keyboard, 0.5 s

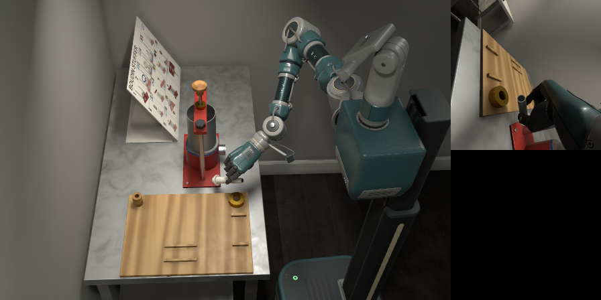R 16 1354 1077, -51 86 -3, -51 -33 -79, 6, tips 15 31 124, 16 61 125, 7 45 62, -10 43 56, -22 42 51. Base. Camera 1428, 0 75 67, 100 0 0

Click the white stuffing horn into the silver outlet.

> d63 f16 w75 i17 q18 j11 x6
